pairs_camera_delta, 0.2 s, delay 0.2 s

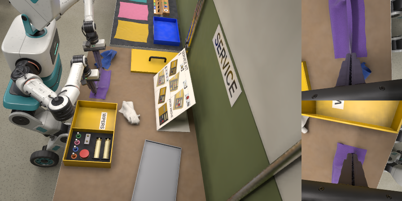R -327 -59 1385, 8 51 86, -100 6 6, 2. L -326 -228 1524, 8 72 68, -100 10 2, 2. Base. Camera 1131, 13 -63 -77

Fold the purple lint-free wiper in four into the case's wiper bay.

R: position x=-20 y=+14 z=+17 rotation rx=-0.1 ry=+1.6 rz=-0.8 grip=-2 | L: position x=-21 y=+14 z=+18 rotation rx=+0.6 ry=+0.9 rz=-1.2 grip=-1 | base forward=+0 left=+0 turn_left=+0.0
